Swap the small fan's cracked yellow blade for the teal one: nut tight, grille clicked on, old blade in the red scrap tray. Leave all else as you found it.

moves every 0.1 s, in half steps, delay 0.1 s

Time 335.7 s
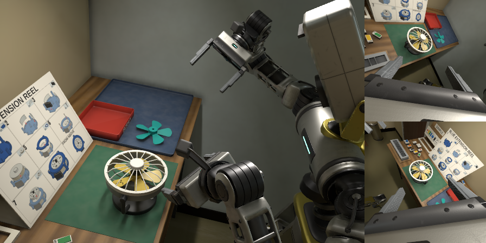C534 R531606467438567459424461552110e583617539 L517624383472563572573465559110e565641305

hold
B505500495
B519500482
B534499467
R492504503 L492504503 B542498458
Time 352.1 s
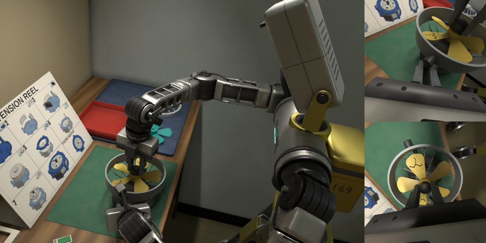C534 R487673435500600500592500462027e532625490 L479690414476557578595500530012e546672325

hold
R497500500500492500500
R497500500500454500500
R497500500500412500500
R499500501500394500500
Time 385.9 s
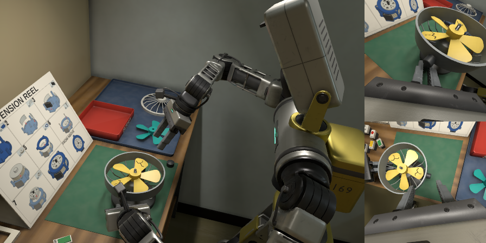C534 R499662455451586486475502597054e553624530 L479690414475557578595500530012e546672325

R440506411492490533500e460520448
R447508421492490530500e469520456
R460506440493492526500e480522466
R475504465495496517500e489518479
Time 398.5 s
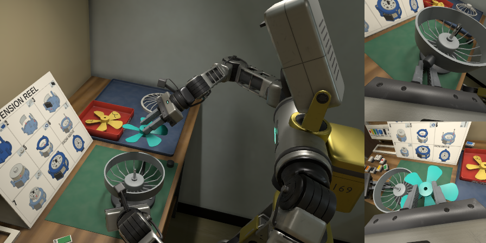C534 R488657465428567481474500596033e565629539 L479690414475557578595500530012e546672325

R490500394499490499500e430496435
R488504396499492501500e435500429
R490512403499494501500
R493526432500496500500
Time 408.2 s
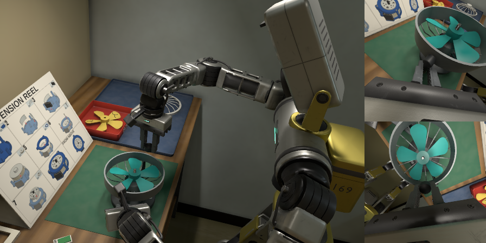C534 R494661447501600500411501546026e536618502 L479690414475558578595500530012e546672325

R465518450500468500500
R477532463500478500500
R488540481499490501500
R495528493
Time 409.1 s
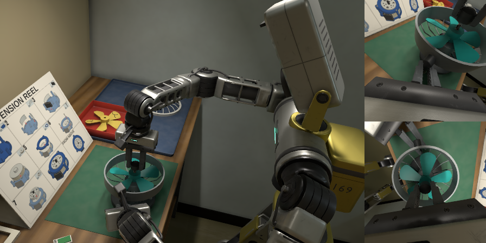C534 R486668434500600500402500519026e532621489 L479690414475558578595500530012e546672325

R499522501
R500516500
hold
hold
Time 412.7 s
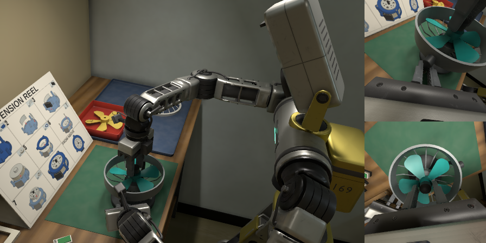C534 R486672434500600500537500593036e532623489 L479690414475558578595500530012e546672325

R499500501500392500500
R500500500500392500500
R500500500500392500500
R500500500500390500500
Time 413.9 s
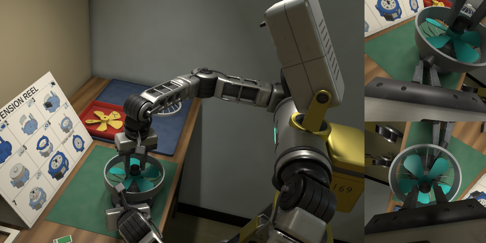C534 R485672435500600500409500458036e532621489 L479690414475558578595500530012e546672325

R500500500500392500500
R499500501500392500500
R499500501500392500500
R500500500500390500500
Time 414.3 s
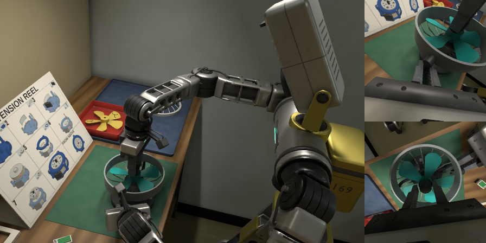C534 R486672435500600500480500402036e532621489 L479690414475558578595500530012e546672325

R500500500500390500500
R500500500500400500500
R500500500500438500500
R499500499500478500500
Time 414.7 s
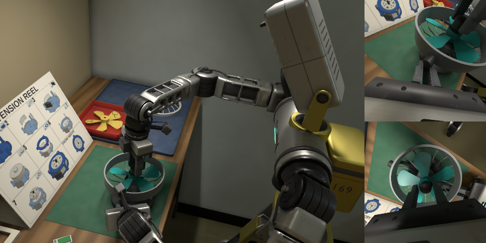C534 R486671435500600500550500413036e532621489 L479690414475558578595500530012e546672325

hold
R500500500500500500464
hold
hold
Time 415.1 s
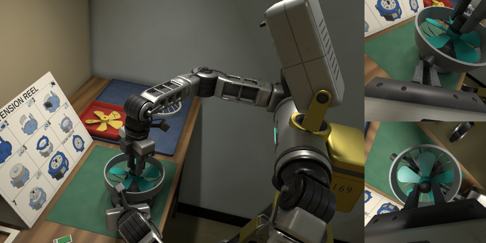C534 R486671434500600500565500424026e532621489 L479690414475557578595500530012e546672325

hold
R499502501500508500500
R499502501500546500500
R499502501500588500500
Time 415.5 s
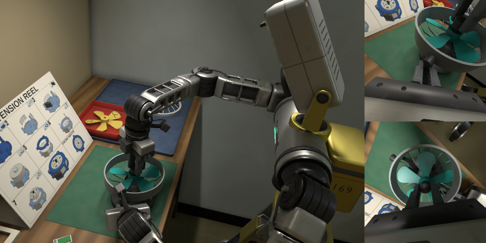C534 R486671434500600500560500420026e532621489 L479690414476557578595500530012e546672325

R499502501500606500500e499510499
R499502501500610500500
R499502501499610499500
R499502501500608500500
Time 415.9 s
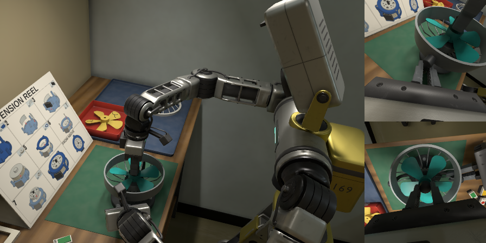C534 R486671434500600500484500401026e532622489 L479690414476557578595500530012e546672325

R499502501500608500500
R499502501500610500500
R499502501500610500500
R499502501500608500500
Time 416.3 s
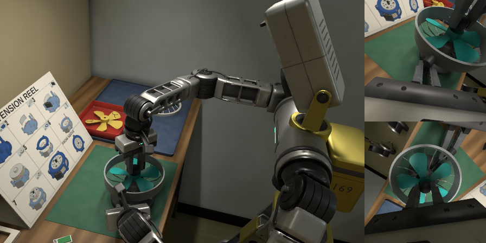C534 R486672434500600500423500437026e532622489 L479690414476557578595500530012e546672325

R499502501500608500500
R499502501500610500500
R499502501500610500500
R499502501500608500500
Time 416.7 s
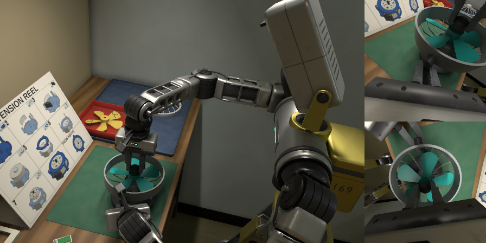C534 R486672434500600500403500525026e532623489 L479690414476557578595500530012e546672325

R499502501500608500500
R499502501500610500500
R499502501500610500500
R499502501500608500500
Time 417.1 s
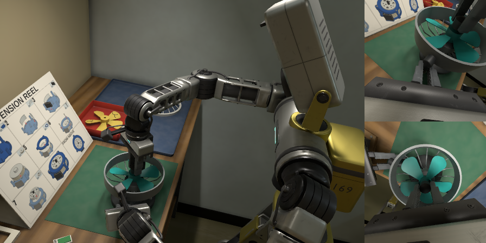C534 R486672434500600500453500588026e532623489 L479690414476557578595500530012e546672325

R499502501500608500500
R499502501500610500500
R499502501500610500500
R499502501500608500500
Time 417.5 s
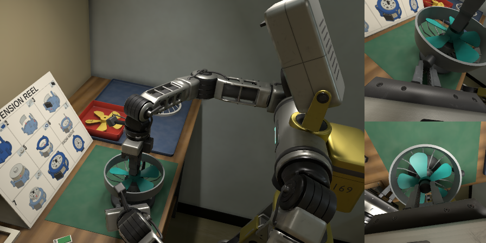C534 R486672434500600500534500594025e532623489 L479690414476557578595500530012e546672325

R499502501500608500500
R499502501500610500500
R499502501500610500500
R499502501500608500500
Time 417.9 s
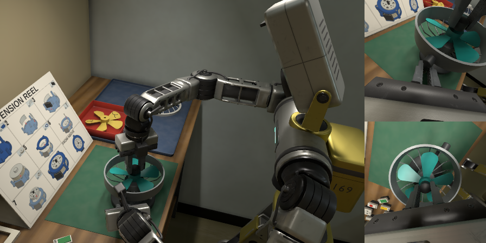C534 R486672434500600500588500548025e532623489 L479690414476557578595500530012e546672325

R499502501500608500500
R499502501500602500500
R499502501500564500500
hold
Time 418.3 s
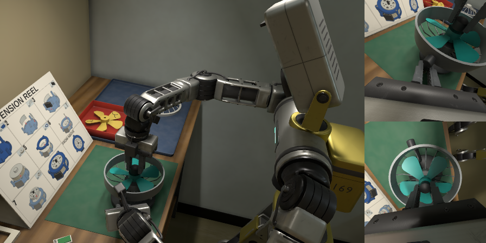C534 R486672434500600500595500469026e532624489 L479690414476557578595500530012e546672325

hold
R499502501500500500500
R499502501500492500510
R499502501500454500500
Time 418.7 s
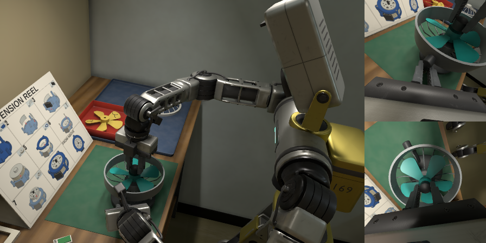C534 R486672434500600500592500461029e532624489 L479690414476557578595500530012e546672325

R500502500500412500500
R500500500500394500500
R500500500500390500500
R499500499499390499500
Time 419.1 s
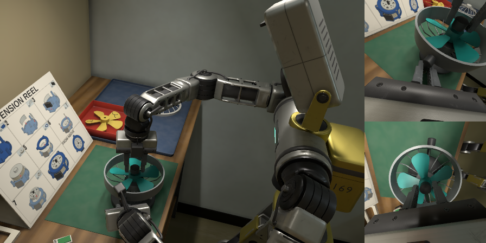C534 R485672435500600500597500524035e532624489 L479690414476557578595500530012e546672325

R500500497499392499500
R501500499500392500500
R500500500500392500500
R499500501500392500500
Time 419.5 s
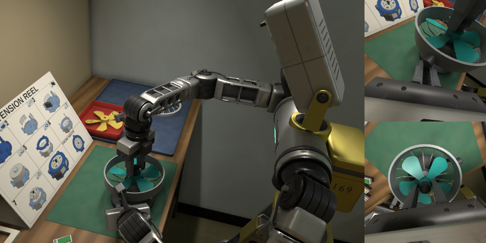C534 R486672434501600500547500588035e532623489 L479690414476557578595500530012e546672325

R500500500499390501500
R500500500499390501500
R500500500500392500500
R499500499500392500500
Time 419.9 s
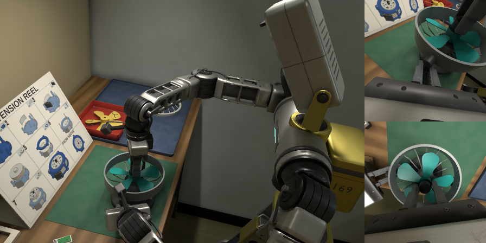C534 R486672435500600500466500594035e532622489 L479690414476557578595500530012e546672325

R499500499500392500500
R500500500500392500500
R500500500500390500500
R500500500500390500500
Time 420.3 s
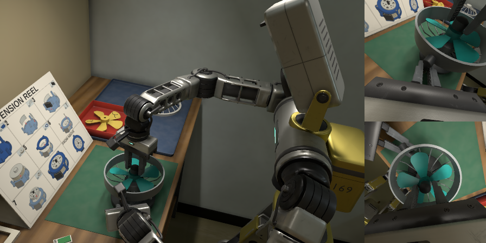C534 R486672434500600500408500539035e532622489 L479690414476557578595500530012e546672325

R500500500500392500500
R500500500500392500500
R500500500499392499500
R500500500499392499500
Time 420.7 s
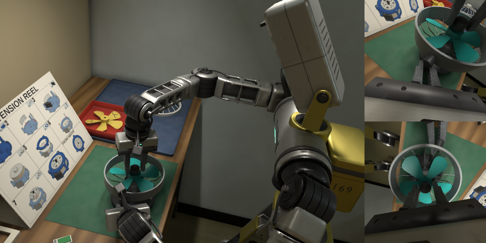C534 R486672434500600500409500458035e532621489 L479690414476557578595500530012e546672325

R499500501500390500500
R497502500500390500500
R499502499500392500500
R500500500500392500500
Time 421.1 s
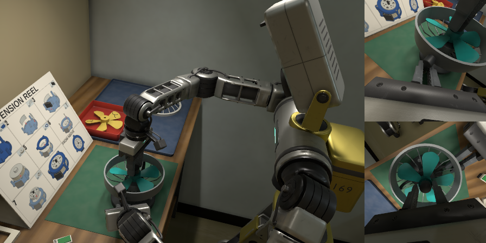C534 R485672434500600500470500405035e532621489 L479690414476557578595500530012e546672325

R500500500500392500500
R500500500500392500500
R500500500500398500500
R500500500500436500500
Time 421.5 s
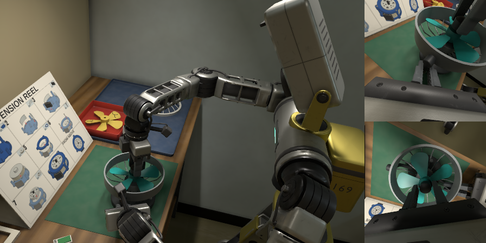C534 R486672434500600500550500413035e532621489 L479690414476557578595500530012e546672325

hold
hold
R499500501500500500464
hold
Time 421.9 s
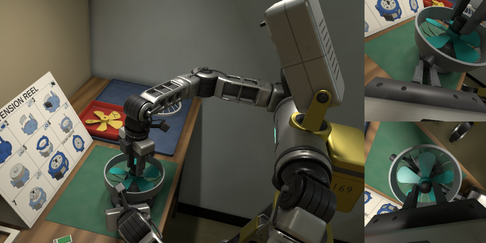C534 R486672434500600500565500424035e532621489 L479690414476557578595500530012e546672325

hold
hold
R499500501500508500500
R499500501500548500500
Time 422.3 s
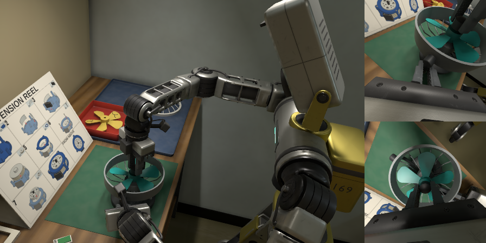C534 R486672434500600500565500424027e532621489 L479690414475557578595500530012e546672325

R499500501500588500500e499506499
R499500501500606500500
R499500501500610500500
R499500501500610500500
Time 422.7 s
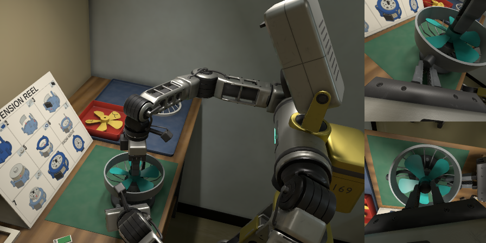C534 R486672434500600500505500400027e532622489 L479690414475557578595500530012e546672325

R499500501500610500500
R499500501500610500500
R499500501501610499500
R499500501501610499500
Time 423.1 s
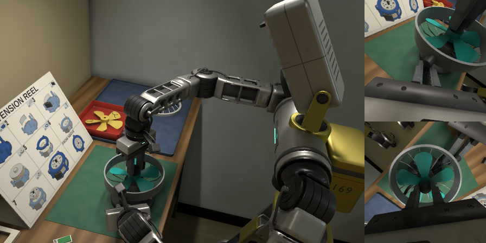C534 R486672434500600500430500429027e532622489 L479690414475557578595500530012e546672325

R499500501500610500500
R499500501501610499500
R499500501501610499500
R499500501500610500500e499508499
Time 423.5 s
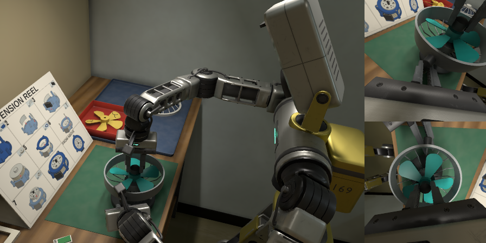C534 R486672434500600500400500494027e532622489 L479690414475557578595500530012e546672325

R499500501501610499500
R499500501501610499500
R499500501500608500500
R499502501500608500500
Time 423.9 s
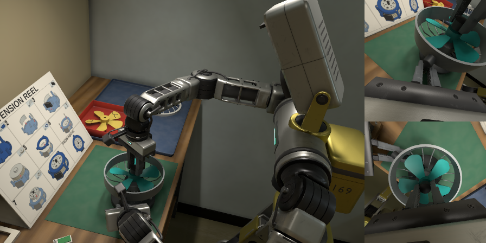C534 R486672434500600500436500577027e532623489 L479690414475557578595500530012e546672325

R499502501500610500500
R499502501500610500500
R499502501500608500500
R499502501500608500500
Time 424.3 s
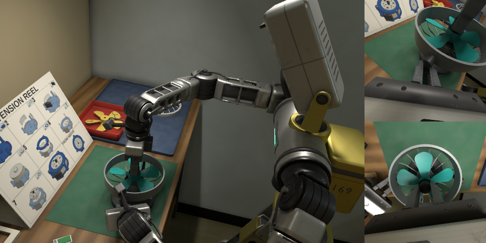C534 R486672434500600500514500599027e532623489 L479690414475557578595500530012e546672325

R499502501500610500500
R500502500500610500500
R500502500500608500500
R500502500500608500500
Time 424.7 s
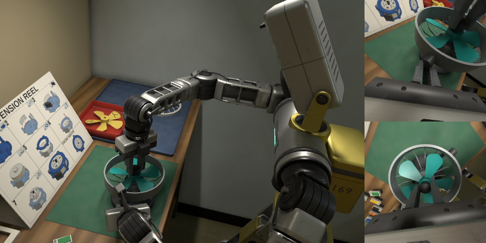C534 R486672434500600500583500556027e532623489 L479690414475557578595500530012e546672325

R500502500500608500500
R499502501500608500500e500512497
R499502501500602500500
R499502501500564500500
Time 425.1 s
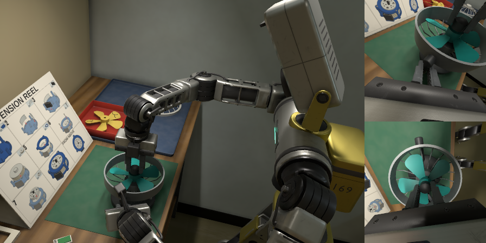C534 R486672434500600500599500487027e532625489 L479690414475557578595500530012e546672325

R499502501500522500500
hold
hold
R499502501500454500510
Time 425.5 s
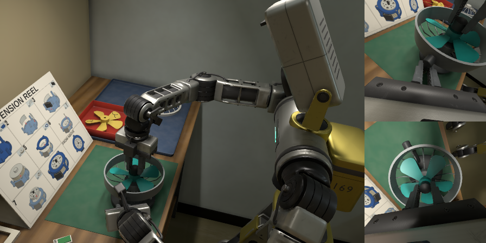C534 R486672434500600500592500460027e532625489 L479690414475557578595500530012e547671325

R499502501500408500509
R500500500500392500500
R500498497500390500500
R500498497500390500500
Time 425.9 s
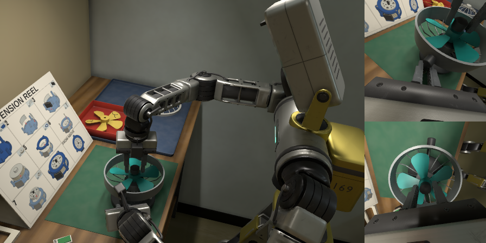C534 R486672435500600500599500514036e532625489 L479690414475557578595500530012e547671325

R500500500500392500500
R500500500500392500500
R500500500499392499500
R499500499499392499500
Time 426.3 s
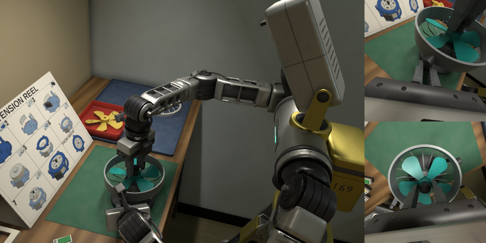C534 R486672435500600500547500588036e532624489 L479690414475557578595500530012e547671325

R497502500500392500500
R500502500500390500500
R500500500500390500500
R500500500499392501500
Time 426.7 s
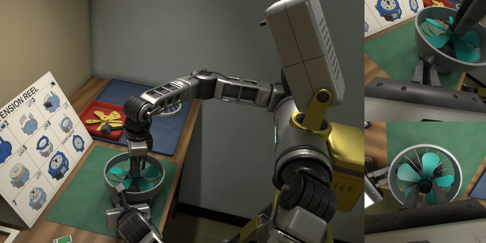C534 R486672434500600500467500594036e532623489 L479690414475557578595500530012e547671325

R500500500500392500500
R499500501500392500500
R500500500500390500500
R500500500500390500500
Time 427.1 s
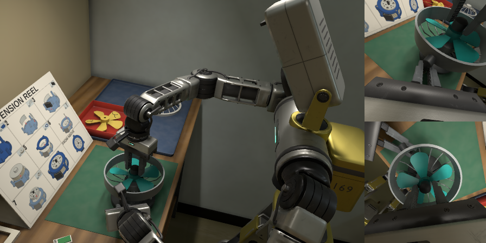C534 R486672435500600500408500539036e532622489 L479690414475557578595500530012e547671325

R499500499499392499500
R499500499499392499500
R500500500500392500500
R500500500500392500500
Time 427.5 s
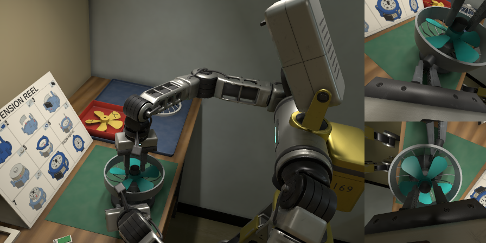C534 R486672434500600500409500458036e532622489 L479690414475557578595500530012e547671325

R499500501500390500500
R500500500500390500500
R500500500500392500500
R500500500500392500500
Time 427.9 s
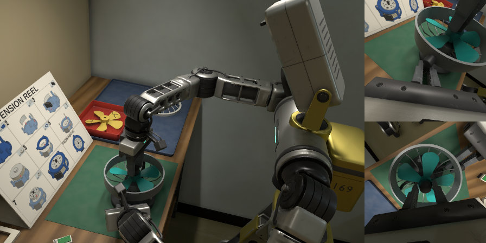C534 R486672435500600500460500408036e532621489 L479690414475557578595500530012e547671325

R500502500500392500500
R500502500500392500500
R499500501500398500500
R499500501500436500500
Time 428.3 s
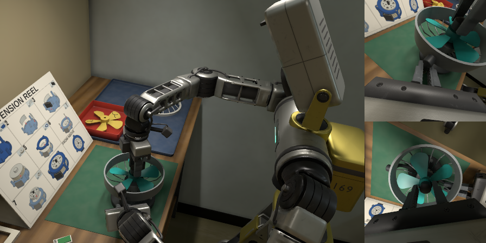C534 R486672435500600500549500413036e532621489 L479690414475557578595500530012e547671325

hold
hold
R500500500500500500464
hold
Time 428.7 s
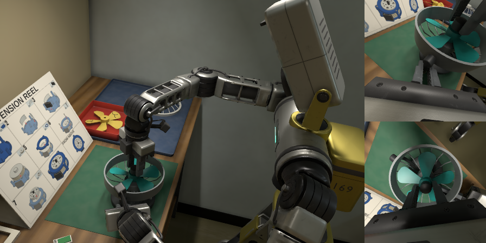C534 R486672435500600500565500424036e532621489 L479690414475557578595500530012e547671325

hold
hold
R497500500500508500500
R497500500500546500500e498506496
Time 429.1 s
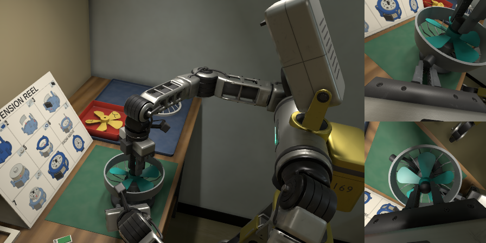C534 R486672435500600500565500424026e532621489 L479690414475557578595500530012e547672325

R497500500500588500500
R497500500500606500500
R499500501500610500500
R499500501500612500500
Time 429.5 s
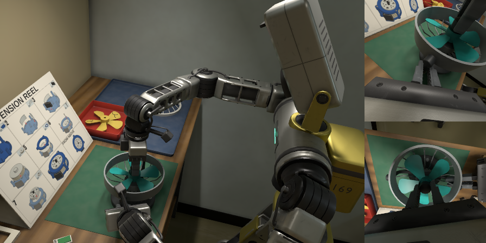C534 R486672434500600500506500400026e532622489 L479690414475557578595500530012e546672325

R499500501500612500500
R499500501500610500500
R499500501500610500500
R499500501500610500500
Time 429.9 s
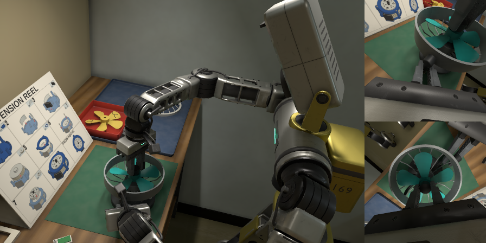C534 R486672434500600500430500429026e532622489 L479690414475557578595500530012e546672325

R499500501500610500500
R499500501500610500500
R499500501500610500500
R500500503500610500500
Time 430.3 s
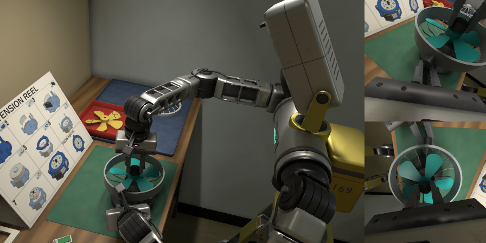C534 R486672434500600500400500504026e532622489 L479690414475557578595500530012e546672325

R500500503500610500500e499508501
R500500503500610500500
R500500503500610500500
R500502503500610500500
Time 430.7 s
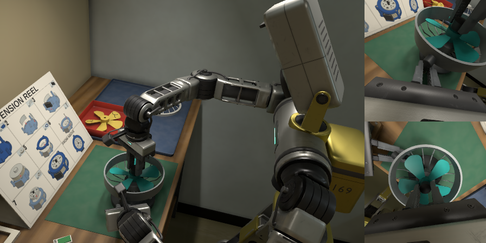C534 R485672434500600500436500577026e532623489 L479690414475557578595500530012e546672325

R500502503501610499500
R501502501501608499500
R501502501500608500500
R501502501500610500500
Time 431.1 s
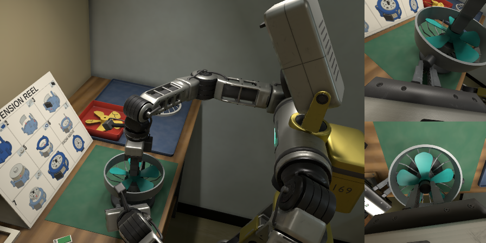C534 R485672434500600500504500600026e532623489 L479690414475557578595500530012e546672325

R501502501501610499500
R501502501501608499500
R500502500500608500500
R500502500500610500500
